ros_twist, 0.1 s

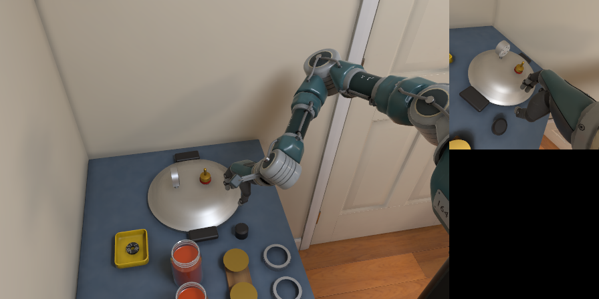R 432 -325 104, 19 0 -98, 28 -96 5, 44, tips 15 17 124, 24 76 125, 7 76 125, -10 41 66, -21 39 60. Base. Camera 584 342 944, -13 -70 -70, -98 18 0

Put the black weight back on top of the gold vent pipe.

twist: {linear: {x: -0.075, y: 0.112, z: -0.069}, angular: {x: 0.05, y: -0.26, z: 1.13}}
gripper: {position: 0.044}
thumb: {thumb_x: 0.000, thumb_y: 0.000, thumb_z: 0.000}
index: {index_x: 0.000, index_y: 0.000, index_z: 0.000}
middle: {middle_x: 0.000, middle_y: 0.000, middle_z: 0.000}
ring: {ring_x: 0.000, ring_y: 0.000, ring_z: 0.000}
little: {little_x: 0.000, little_y: 0.000, little_z: 0.000}
cmd_vel: {linear: {x: 0.000, y: 0.000}, angular: {z: 0.00}}
